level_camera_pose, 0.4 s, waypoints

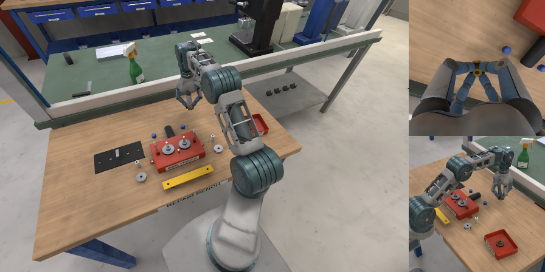R -75 598 722, 0 100 0, -100 0 -6, 20, tips 0 -19 157, 20 0 158, 0 20 158, -18 0 158. Base. Camera 688, 0 76 65, 100 0 0
R481650431500600500400500494020t500500500i500500500m500500500r500500500 B500500500

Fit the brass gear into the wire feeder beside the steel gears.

R477637397500600500403500476005t500531479i455500465m500457465r545500463
